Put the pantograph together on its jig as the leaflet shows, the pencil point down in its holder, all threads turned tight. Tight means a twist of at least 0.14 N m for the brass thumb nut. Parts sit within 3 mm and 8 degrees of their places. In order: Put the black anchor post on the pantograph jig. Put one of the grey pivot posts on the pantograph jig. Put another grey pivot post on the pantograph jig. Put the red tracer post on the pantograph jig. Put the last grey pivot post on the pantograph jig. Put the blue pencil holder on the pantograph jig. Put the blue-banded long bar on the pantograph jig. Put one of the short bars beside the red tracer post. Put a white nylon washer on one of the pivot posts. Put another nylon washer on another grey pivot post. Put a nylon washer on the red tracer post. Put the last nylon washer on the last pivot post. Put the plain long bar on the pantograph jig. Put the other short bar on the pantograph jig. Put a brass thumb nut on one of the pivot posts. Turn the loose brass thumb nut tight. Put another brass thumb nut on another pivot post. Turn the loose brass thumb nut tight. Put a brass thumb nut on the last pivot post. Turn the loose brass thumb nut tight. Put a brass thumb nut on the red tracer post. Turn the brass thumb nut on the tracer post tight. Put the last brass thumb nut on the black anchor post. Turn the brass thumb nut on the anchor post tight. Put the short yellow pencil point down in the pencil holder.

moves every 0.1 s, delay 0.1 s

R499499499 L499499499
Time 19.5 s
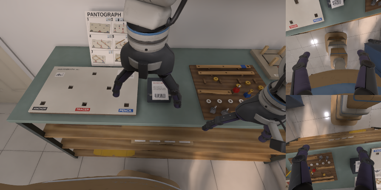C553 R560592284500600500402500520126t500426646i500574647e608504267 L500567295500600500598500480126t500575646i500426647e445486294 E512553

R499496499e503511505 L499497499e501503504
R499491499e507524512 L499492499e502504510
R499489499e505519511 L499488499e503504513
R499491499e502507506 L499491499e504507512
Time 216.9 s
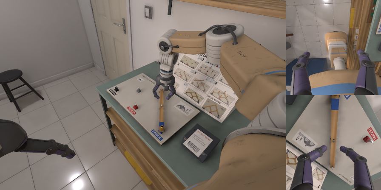C542 R525630385500600501400500509037t500473647i500526647e556541345 L446572268500600499576500565126t500575646i500426647e410497228 E460542

Rt500462500i500540500
Rt500469497i500535497
Rt500482496
Rt500490497
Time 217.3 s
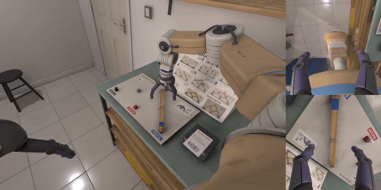C542 R525630385500600501400500509120t500431648i500569648e556541345 L446572268500600499576500565126t500575646i500426647e410497228 E460542

hold
Rt500498499
hold
R502493496500499500500
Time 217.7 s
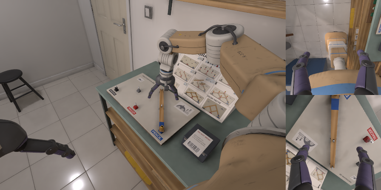C542 R525630385500600501400500509126t500425646i500573647e556541345 L446572268500600499576500565126t500575646i500426647e410497228 E460542

R504484493500496500500e506487500
R513482481500486500500t500512501i500489500e523485496
R524488464500472500500t500513501e544489492
R533496452499462500500t500512500i500490499
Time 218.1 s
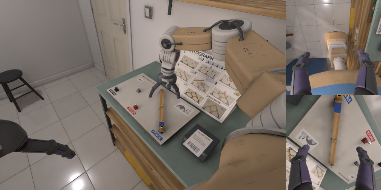C542 R529625380500600501400500495118t500432647i500567648e568536343 L446572268500600499576500565126t500575646i500426647e411497228 E460542

R535497450499459500500t500507499i500491499
R531500455499463499500t500505499i500490499
R521499468499473500500t500505500i500489500
R513499479499483500500t500506500i500488500
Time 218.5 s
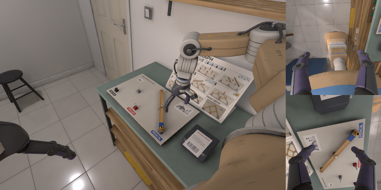C542 R541626362500600501417501444095t500443646i500555646e585538336 L446573268500600499576500565126t500575646i500426647e409498229 E460542

R505498490t500507500i500488496
Rt500508500i500488491
Rt500508500i500486485
Rt500508497i500488488
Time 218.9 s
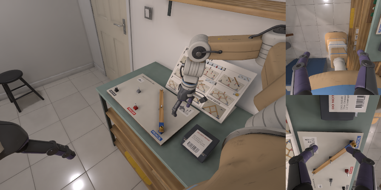C542 R544626358500600501423500437070t500451646i500538640e588539335 L446573268500600499576500565126t500575646i500426647e410498228 E460542

Rt500508494i500490493
Rt500508491i500497498
Rt500512487i500496499
Rt500510490
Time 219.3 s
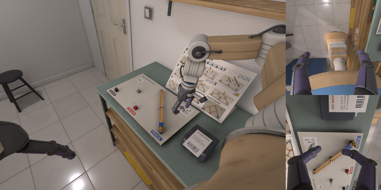C542 R544626358500600500423500437048t500463638i500528631e588539335 L446573268500600499576500565126t500575646i500426647e410498228 E460542

Rt500508494
Rt500505498
Rt500495505i500496499
Rt500492504i500499500
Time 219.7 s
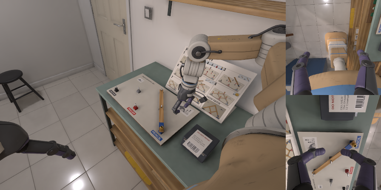C542 R544626358500600500423500437035t500473630i500525630e588539335 L446573268500600499576500565126t500575646i500426647e410498228 E460542

Rt500503499 B499500500
B493500500
B484500500
Ri500501500 B475500500
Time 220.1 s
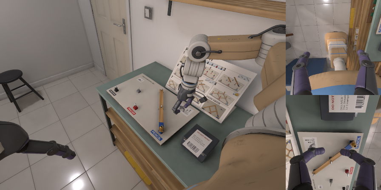C542 R544626358500600500423500437034t500474631i500524630e589539333 L446573268501600499576500565126t500575646i500426647e411498227 E460542

B465500500
B457500499
B450500499
B442500499
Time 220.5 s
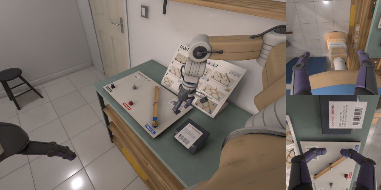C542 R544626358500600500423500437033t500475630i500525630e590539332 L446573267500600499576500565126t500575646i500426647e412498226 E460542

B438500500
B434500499
B430500499
B427500499
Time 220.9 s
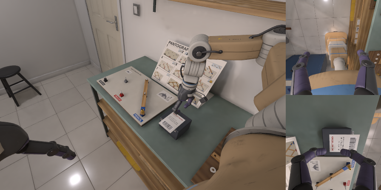C542 R544626358500600500423500437033t500475630i500525630e591539331 L446573268500600499576500565126t500575646i500426647e412498225 E460542

B427500499
B428500499
B428500500
B432500500
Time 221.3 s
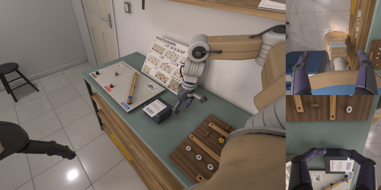C542 R544626358500600500423500437033t500475630i500525630e590539332 L446573268500600499576500565126t500575646i500426647e412498226 E460542

B438500499
B443500499
B449501499
B457501500
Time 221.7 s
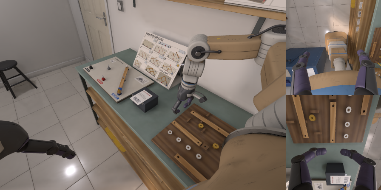C542 R543626359500600500423500437033t500475630i500525630e588539334 L446573268500600499576500565126t500575646i500426647e411498227 E460542

B465500500
B474500500
B483500499
hold
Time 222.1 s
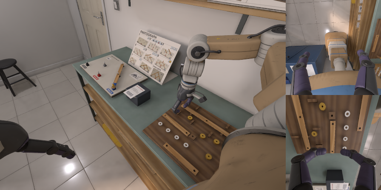C542 R543626359500600500423500437033t500475630i500525630e587539335 L446573269500600499576500565126t500575646i500426647e410498229 E460542

hold
hold
hold
hold
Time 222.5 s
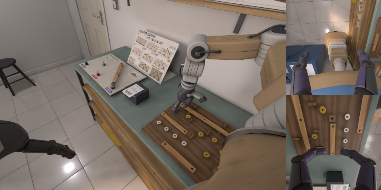C542 R543626358500600500423500437033t500475630i500525630e588539335 L446573268500600499576500565126t500575646i500426647e410498228 E460542

R496501504
R491508510500499500500 L500499498
R491523510
R493537507
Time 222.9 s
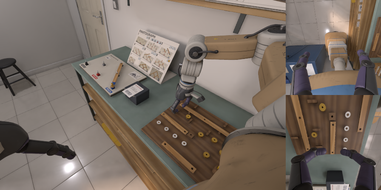C542 R541629362500600500423500436033t500475630i500525630e583540338 L446573268500600499576500565126t500575646i500426647e409498229 E460542

R497543503
R500542500
R501535499
R500522498
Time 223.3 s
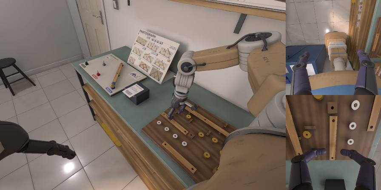C542 R540647363500600499423500436033t500475630i500525630e577546340 L446573268500600499576500565126t500575646i500426647e410498228 E460542

R499510498
hold
hold
hold
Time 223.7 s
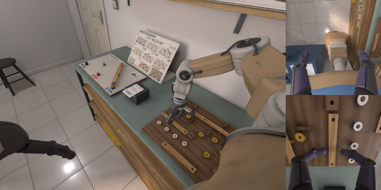C542 R540652363500600500423500436033t500475630i500525630e576548340 L446573268500600499576500565126t500575646i500426647e410498228 E460542

hold
R500506500
R500513500501499500500
R501515499
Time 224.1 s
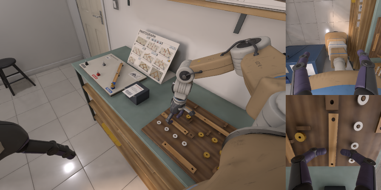C542 R540654363500600500423500436033t500475630i500525630e575549340 L446573268500600499576500565126t500575646i500426647e410498228 E460542

R500511499
R500506499
hold
hold
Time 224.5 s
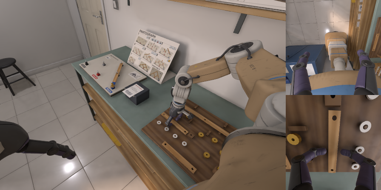C542 R540658363500600501424500435033t500475630i500525630e574551340 L446573268500600499576500565126t500575646i500426647e410498228 E460542

Rt500504499i500495500
hold
Rt500504500i500495500
Ri500495500
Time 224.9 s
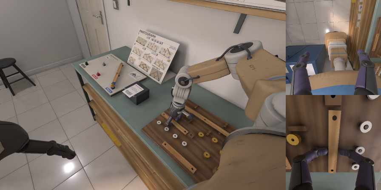C542 R540658363500600501424500435025t500479630i500520630e574551340 L446573268500600499576500565126t500575646i500426647e410498228 E460542

Rt500502500i500495500
Rt500503500i500495500
Rt500503500i500495500
Rt500504500i500495500
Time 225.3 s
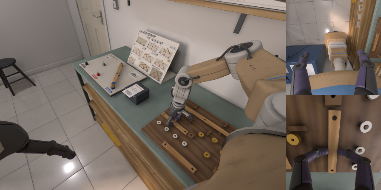C542 R540658363500600501424500435018t500481630i500516631e574551340 L446573268500600499576500565126t500575646i500426647e410498228 E460542

Rt500500499i500498499
Rt500502498i500495497
Rt500503497i500494496
Rt500505498i500493497
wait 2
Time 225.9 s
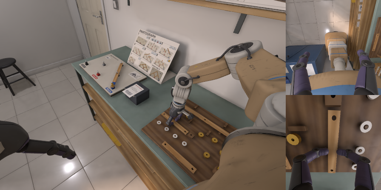C542 R540658363500600501424500435018t500481630i500515631e574551340 L446573268500600499576500565126t500575646i500426647e410498228 E460542

hold
hold
R500499498
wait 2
R501491498
R501480498e504489500
R500464498e510482498
R499452498500501500500e511479498
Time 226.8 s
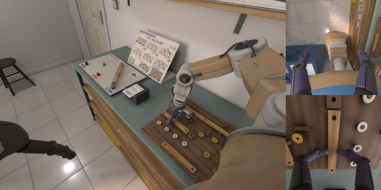C542 R540651363499600501424500435017t500481630i500515631e577547340 L446573268500600499576500565126t500575646i500426647e410498228 E460542

R497445500499503500500
R492442504499508500500
R480454514500521499500
R467470524500534499500e460485514
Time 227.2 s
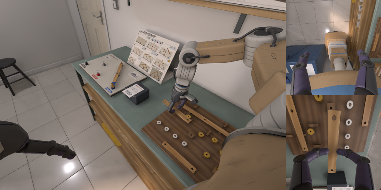C542 R536629366499600501415500447017t500481630i500515631e578539340 L446573268500600499576500565126t500575646i500426647e409498229 E460542

R460485528499540500500e447489515
R460492529500540500500
R470496521501532500500
R479497513501522500500
